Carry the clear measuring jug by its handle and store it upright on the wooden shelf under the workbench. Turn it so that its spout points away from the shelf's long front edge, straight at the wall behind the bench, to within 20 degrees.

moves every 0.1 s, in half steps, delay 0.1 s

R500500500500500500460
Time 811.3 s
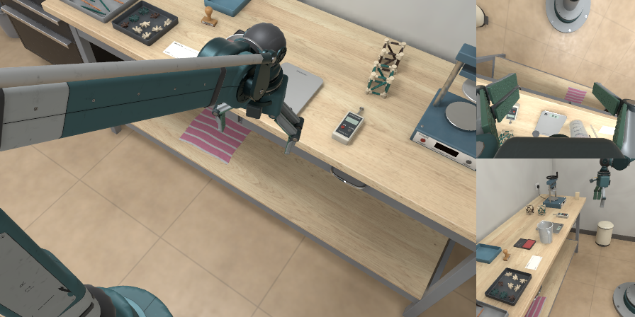C556 R511709410498600505404497527164e424560297

R495502513499494498460
R486504534497484497460
R479506555493474494500
R473506570493466494460
R467508585491458494460
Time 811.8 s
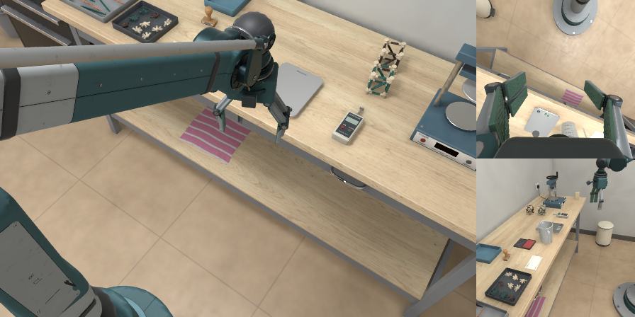C556 R507710419501600501401501512125e427561301

R463510596490452491460
R458510607490450491460
R458510607490448491460
R459510610492448492460
R458510609492448492472
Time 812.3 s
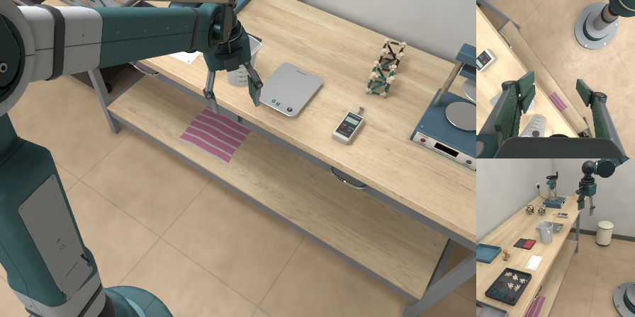C556 R496713447513599492407509464089e435563321

R459510610492448492500
R459510610492448490500
R460510608492448490500
R458512609492446492500
R459512610490446491500
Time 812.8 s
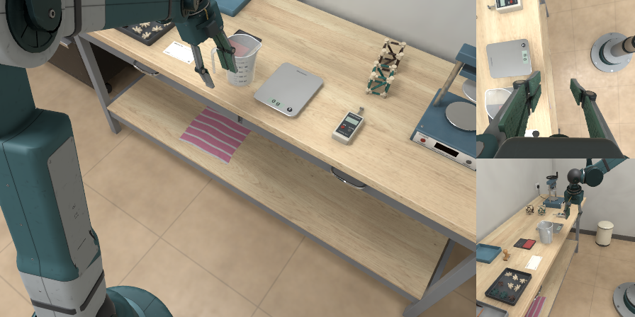C556 R484716477528596491438510422072e435569345

R459510610490448489500
R460510608492448490500
R461510604494448490500
R465508594494454492500
R470506581496460493500
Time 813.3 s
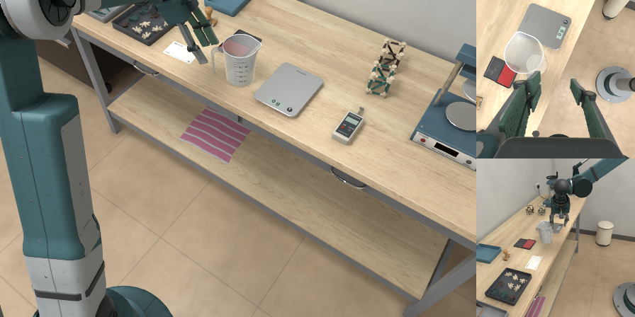C556 R472719507540592497484504401072e431578366

R478506565497468493500
R483504547499474496500
R491504531500484498500
R498500510
R504500501502498500500
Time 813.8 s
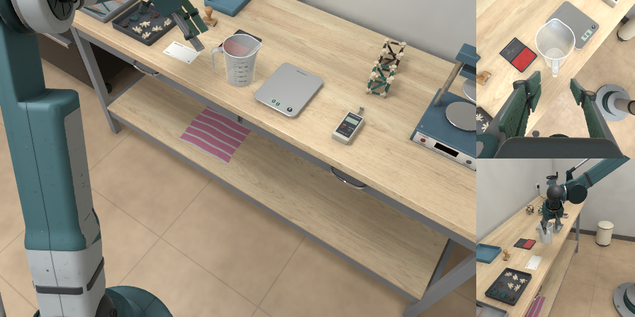C556 R466720521545589502507499400072e427583376

R502498499
hold
R506508499
R516524502
R521538505
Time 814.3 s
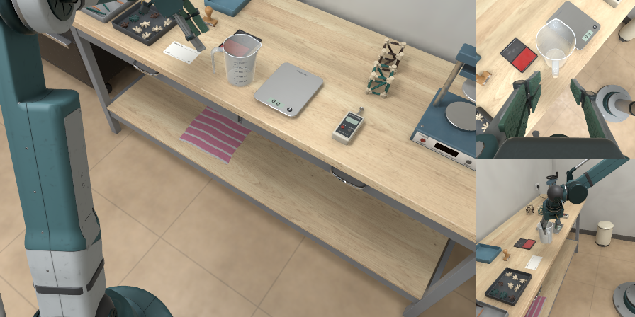C556 R468721521544590503508500400072e428583376

R524546504
R526546504
R524544504
R518534502
R514526501
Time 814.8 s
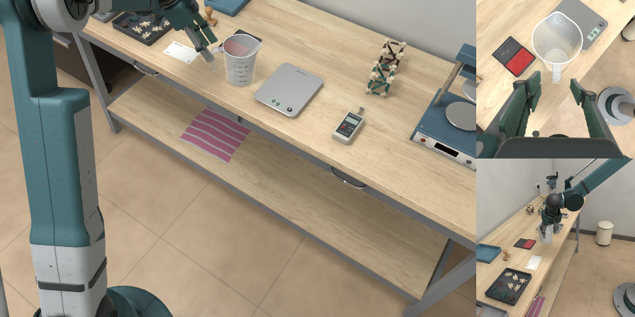C556 R474734522544590503508500400072e430587382

R508516500
R502506499
hold
hold
R500500500500500500460
R500500500500500500460
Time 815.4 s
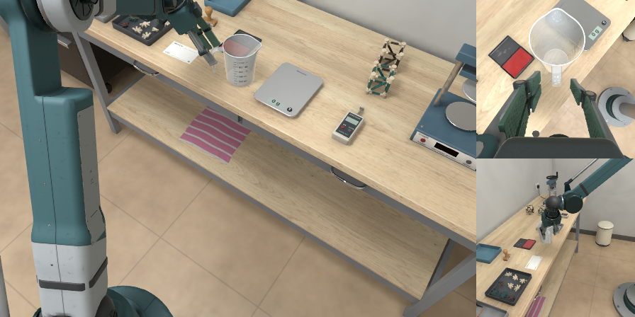C556 R476737522544590503508500400072e431589384

R500500500500500500460
hold
R500500500500500500460
R500500500500500500460
hold
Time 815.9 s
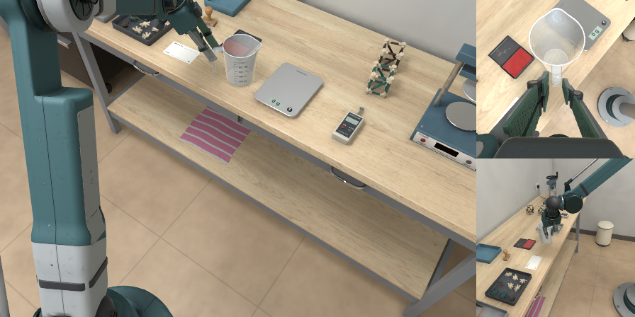C556 R476737522544590503508500400032e431589384

hold
hold
hold
hold
R500488498
R500466492500498500500
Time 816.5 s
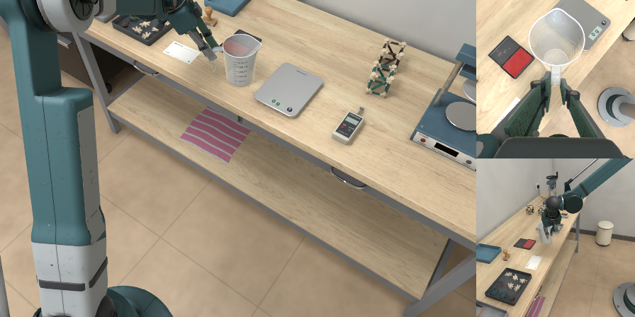C556 R476737522544590503508500400021e431589384

R502448476500496500500
R505442460500492500500
R508442440500488498500
R508446422500486498500
R507456409500484498500
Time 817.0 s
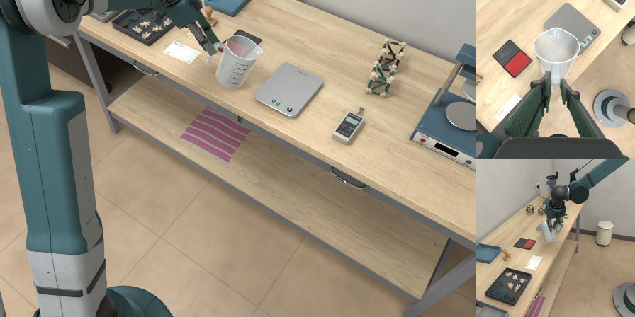C556 R477723513543590506514500401022e431580370

R506466405499482498500
R503474402499484498500
R501484402498484500500
R499492401496484499500
R495500400496484499500
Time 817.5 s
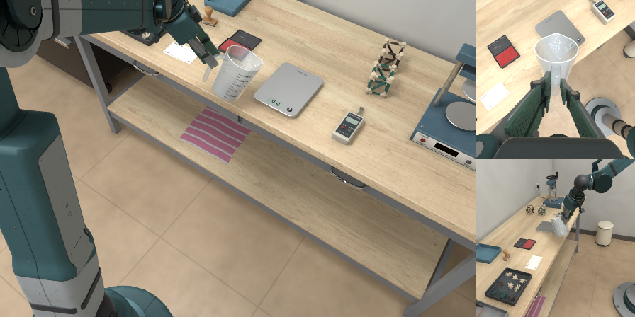C556 R478715487542590515531502405021e430567340

R491512401496484499500
R488524405498484500500
R482538413498486500500
R478552421496486499500
R476568435496488499500
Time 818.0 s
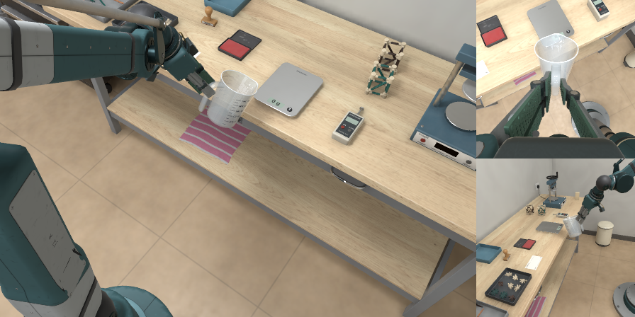C556 R475721457539589523548501412021e427562315

R478578447498490501500
R481578460497492503500
R486572472495494503500
R492562482495494503500
R497548487496496501500
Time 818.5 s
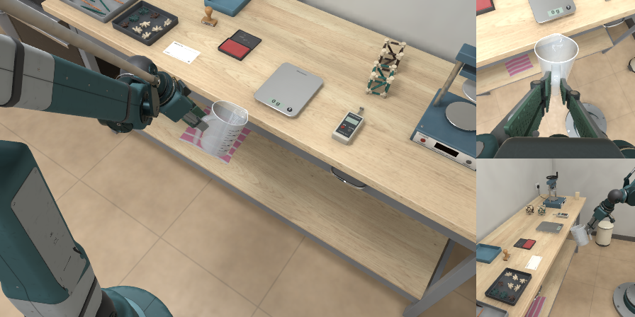C556 R470740446537589526556501417021e428563321

R498528491498498501500
hold
hold
hold
hold
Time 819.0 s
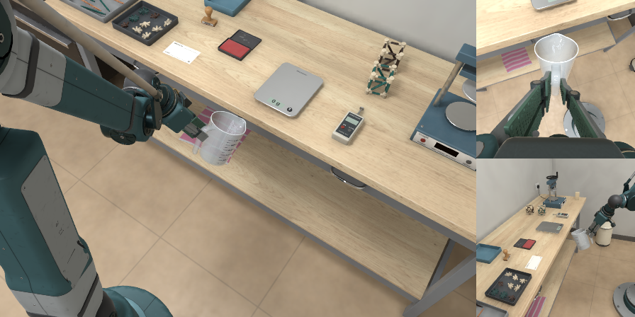C556 R470748444536590525558500418021e429564327

R500502500
R500512500e500512500
R500524500e499526498
R500532500500500498500e499536496
R500540500e500540502
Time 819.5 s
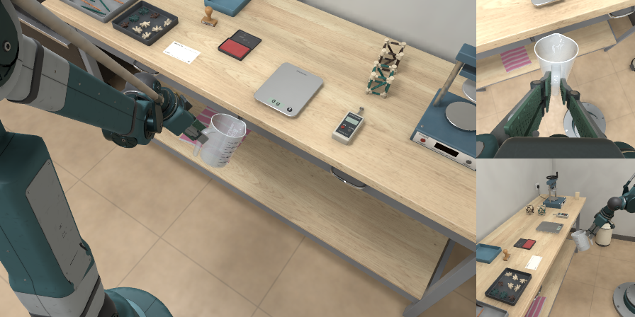C556 R470752444536590525558500418021e429567328

R500550500e502542511
R500546500e502540509
R498538500e500538500
R498536500e500538498
R500536500e499538496
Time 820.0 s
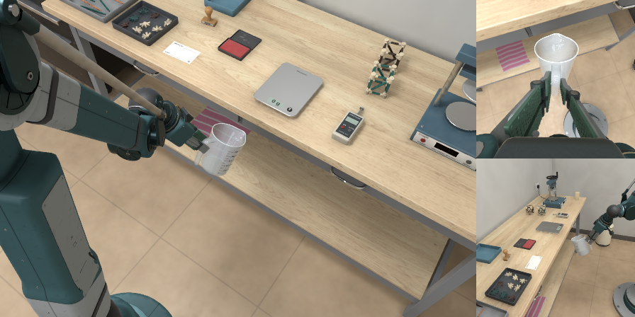C556 R470764444536590526558500418021e429578330

R500538500e500538498
R500536500e500538498
R500538500e499540496
R500538500e501540496
R500538500e500540498
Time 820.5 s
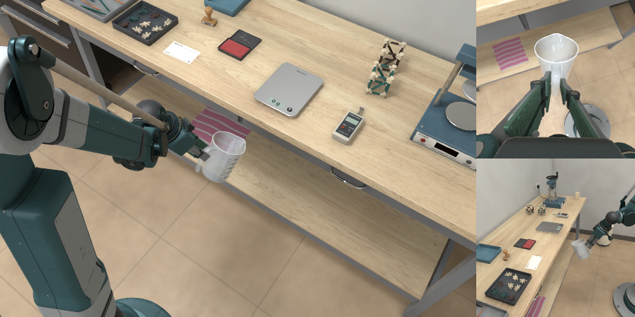C556 R470775444536590526558500418021e429589330

R500540500e500540498
R500538500e500540498
R500540500e500540498
R500538500e499540496
R500536500e499538496
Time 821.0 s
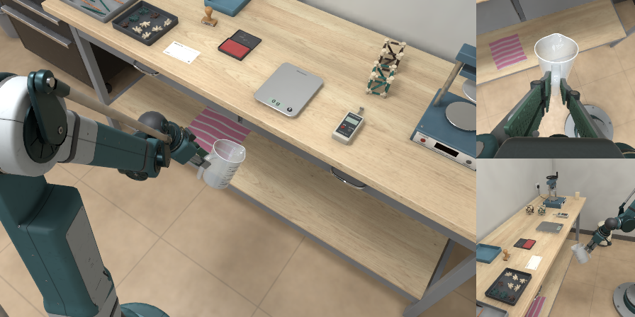C556 R470787444536590526558500418021e429600330

R499532498e498538491
R500526500e498536483
R500514500e498522489
Re500506498
hold
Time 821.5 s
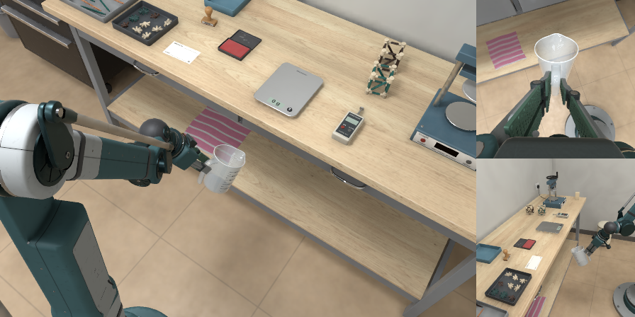C556 R470793444536590525558500418021e429610327

hold
hold
hold
R502520511503502497500
R503542523506504493500
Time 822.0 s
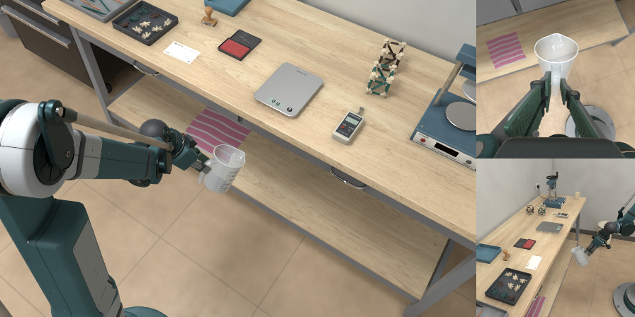C556 R470794444537589526558500418021e429610327

R504558534504506491500
R505562540504506491500
R506566551504506491500
R507564555506506491500
R512562561507506489500
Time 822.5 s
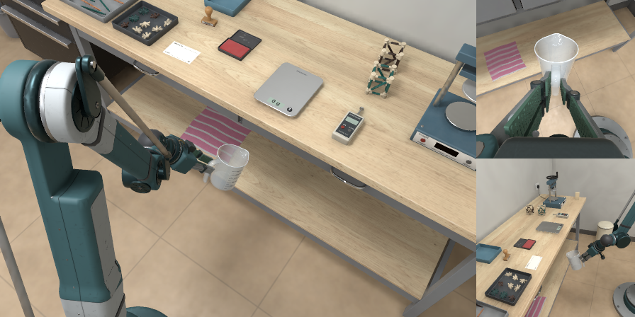C556 R472811455547583530553500415021e430619356

R515558565507506489500
R518558572505506489500
R521556577505506487500
R525554584508506485500
R527550587510504486500
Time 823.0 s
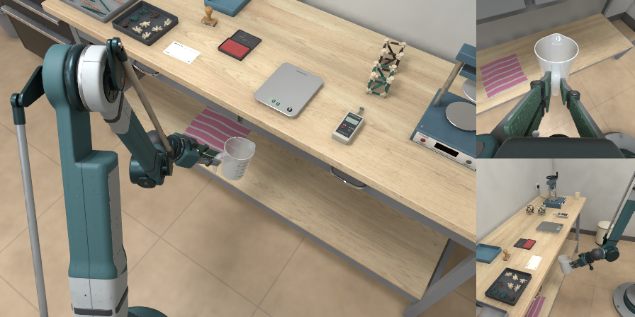C556 R477828476559575532548500412021e429637387

R531548587508500485500
R533544586507498487500
R537544585509496488500
R542544584507492487500
R546546583507488489500
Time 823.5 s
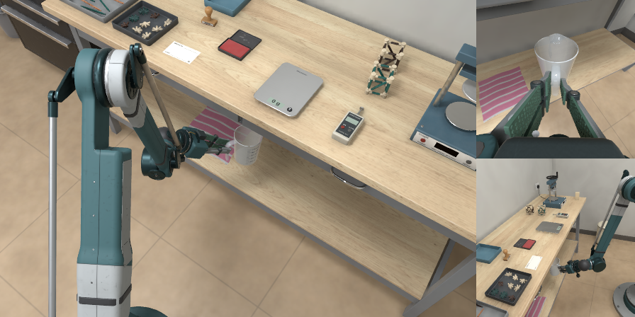C556 R486842500567564537548500412021e431659410

R552546576506484493500
R555550571505480495500
R556554567505478497500
R557556563502476499500
R562556560500474500500
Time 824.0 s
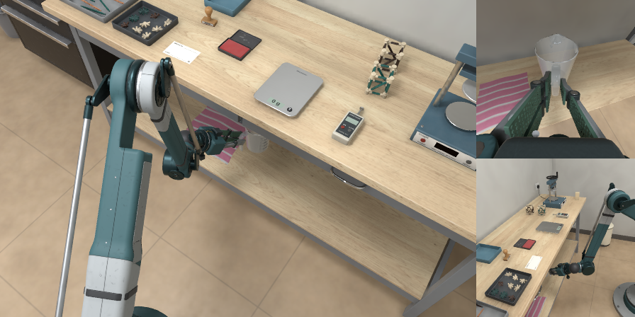C556 R501857521564559550562500421021e442678422

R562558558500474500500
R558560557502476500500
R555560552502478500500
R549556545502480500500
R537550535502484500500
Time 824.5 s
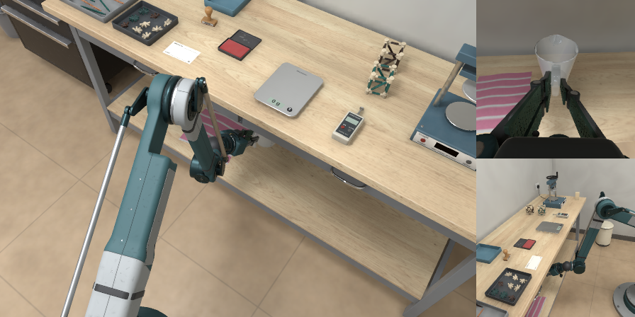C556 R517874537551559562578500437021e460696428

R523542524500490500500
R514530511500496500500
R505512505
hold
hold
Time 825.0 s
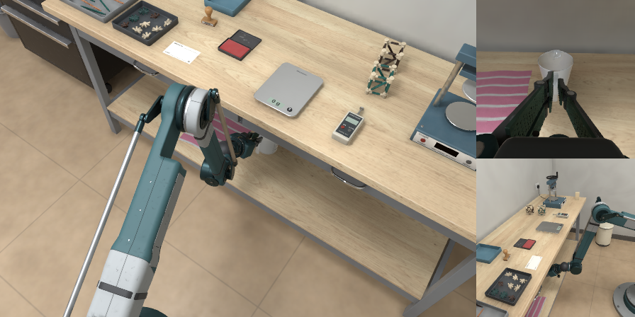C556 R521883541547559566582500442000e467707431

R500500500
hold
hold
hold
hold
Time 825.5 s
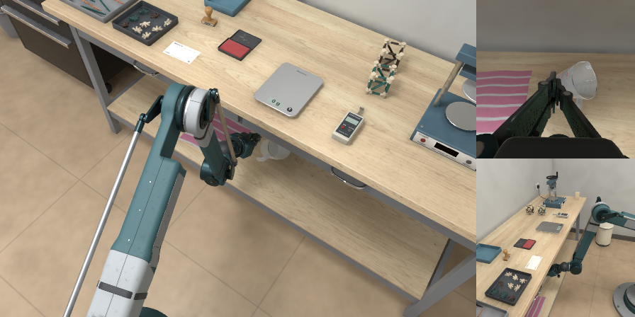C556 R521883541547559566582500442000e467707431

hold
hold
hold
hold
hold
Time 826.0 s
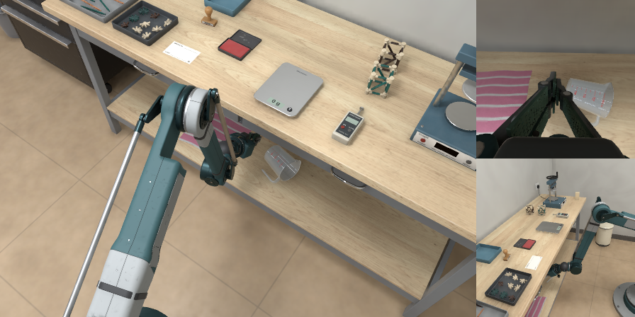C556 R521883541547559566582500442000e467707431

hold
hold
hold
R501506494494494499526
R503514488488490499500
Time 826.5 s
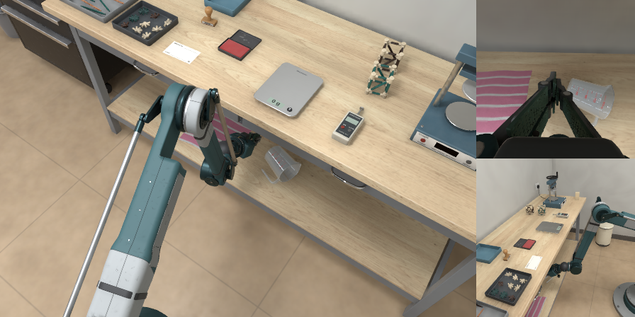C556 R521883541546560566582499443000e467707431

R504520482486484499500
R505524479482480498500
R508528477478478497500
R506530475476476498500
R508530473474476498500
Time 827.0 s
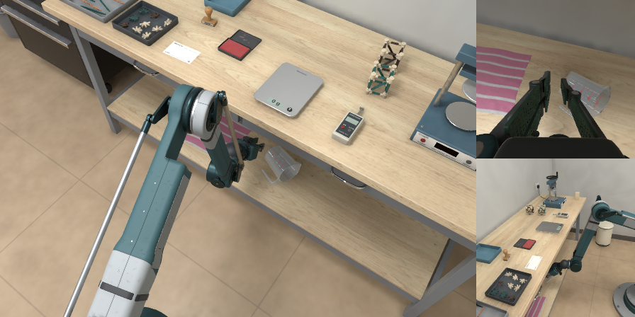C556 R523890535536570561591487461026e473706428

R508530473474476498500
R506530475474476498500
R506530473474476498500
R507530471474476498500
R506532473476476498500
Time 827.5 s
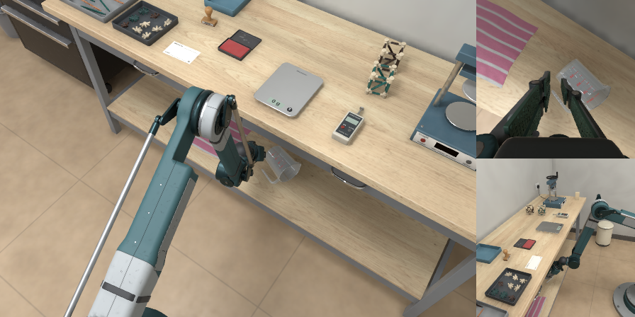C556 R525898528527581551596477485026e478706427

R506532475476476498500
R506530473474476498500
R507528471474476498500
R508530473474476498500
R510530476474476496500
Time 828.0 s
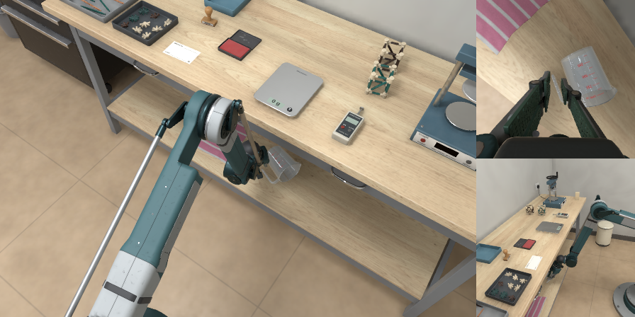C556 R526907520519591537596474515026e482709426

R510530476474478496500
R509526478478480497500
R510522482480482497500
R510516486484486498500
R506514491488490497500
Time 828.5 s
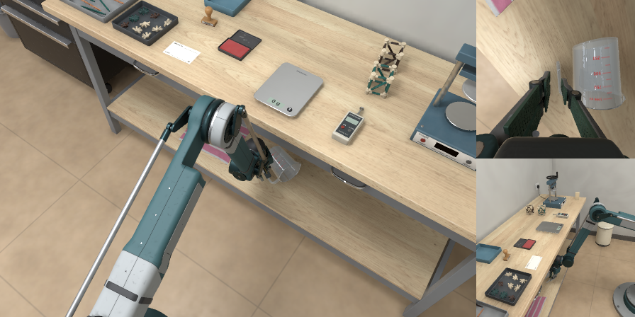C556 R529914514516597521589477539026e484715427

R503508495
hold
hold
hold
R504500501
R508502502
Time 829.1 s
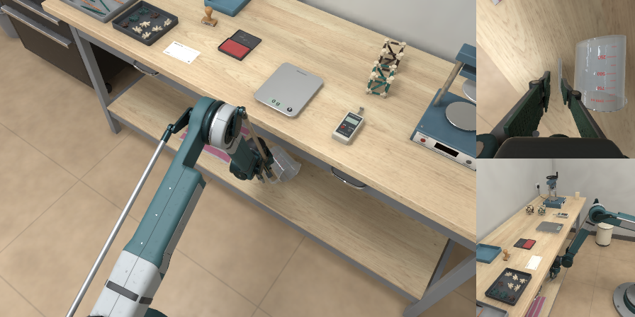C556 R530915513517597518588477542026e484717427

R510502502
R510502502
R510504502
R510506502
R508508502
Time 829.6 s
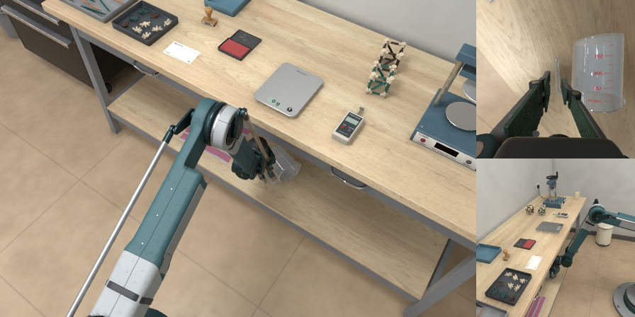C556 R532916514517597518588477542026e485718427

R506510501
R504510501
R501510502
R501512502
R501512502
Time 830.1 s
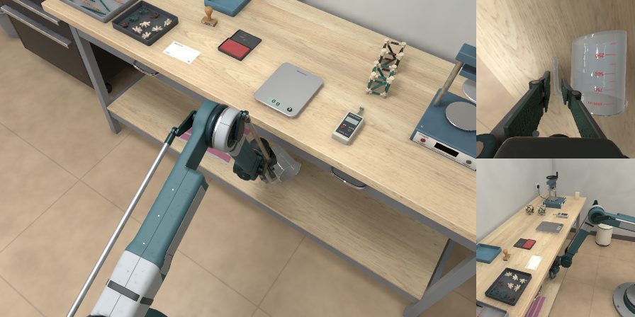C556 R534919515517597518588477542026e486721427

R502510500
R502508500
R501508502
R501508502
R502508500
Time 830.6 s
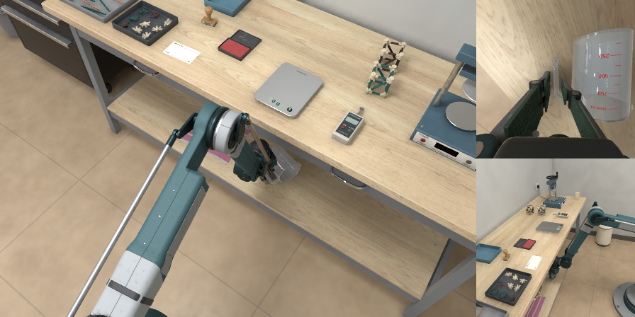C556 R534922515517597518588477542026e487724428

R502508500
R501508502
R501506502
R500506500
R500506500
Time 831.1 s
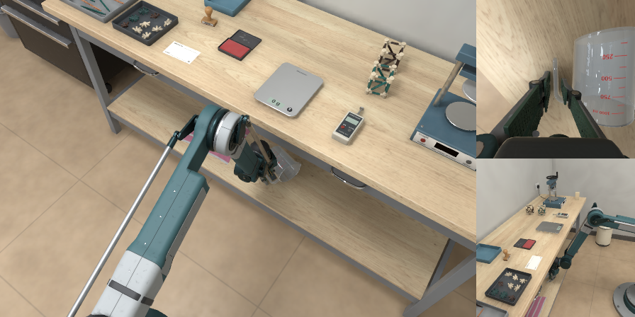C556 R535924515517597518588477542026e487726428

R502506500
R500500500
hold
hold
hold
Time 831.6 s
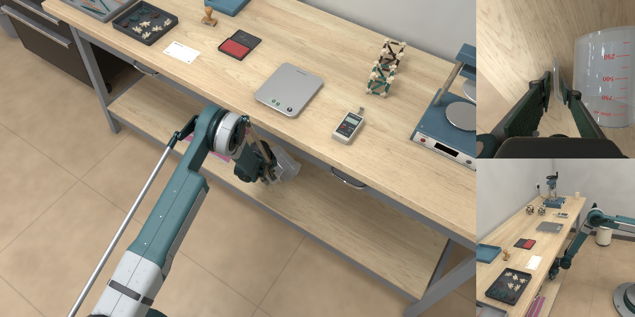C556 R535924515517597517588477542026e487726428

hold
hold
hold
R502502500500500500474
hold
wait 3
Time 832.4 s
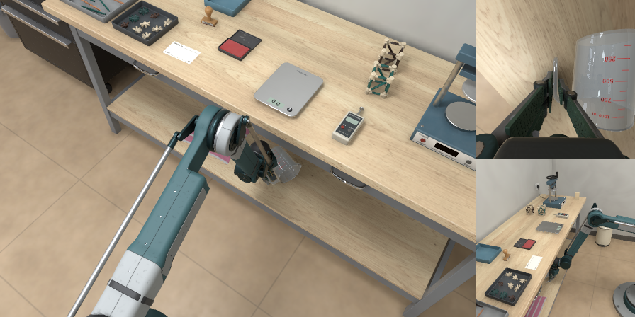C556 R535924515517597517588477542011e487727428

hold
hold
R502498500499498498500
R506492499497496493500
R509488498494492492500
R511486496492488492500
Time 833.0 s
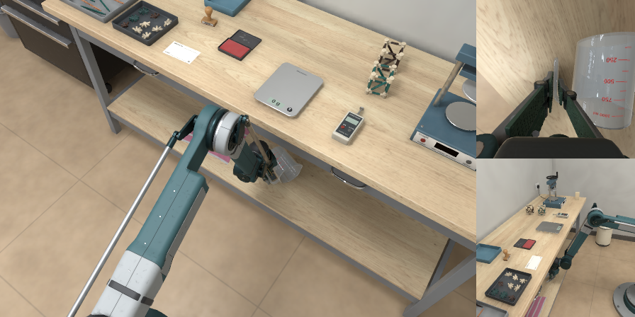C556 R536923515519597517586475544010e486726428

R512486495488486489500
R510482494487484487500
R509480496485480484500
R511480496483480484500
R511482496483480484500
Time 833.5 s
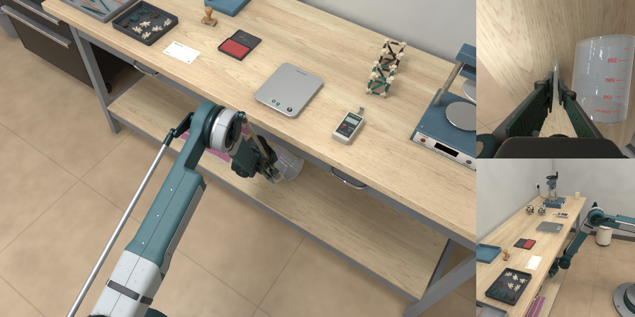C556 R539918514528596509574472561009e483723429

R509482498484480482500
R509484498486480480500
R509484498486480480500
R506486499486480480500
R506486499486480480500
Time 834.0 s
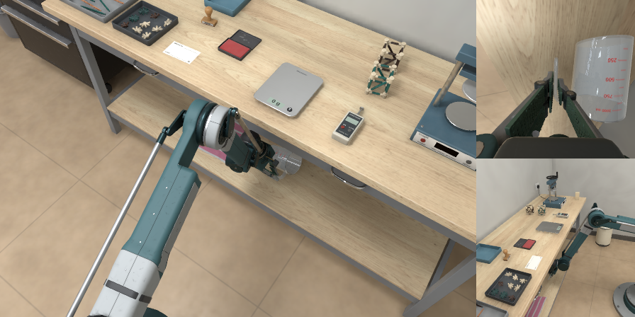C556 R542914513540591503558472577009e479723431

R509488498487482478500
R507488497489482479500
R506488499489480477500
R508488500489480477500
R507490497489482477500
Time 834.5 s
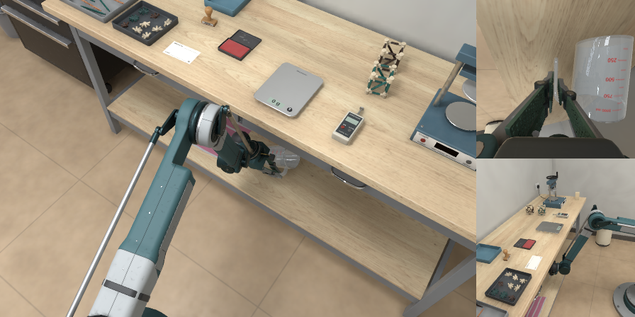C556 R544911513557582501536474589009e473724434

R507490497491482477500
R509490498493480478500
R509490496492480480500
R509490496492480480500
R509490496491480477500
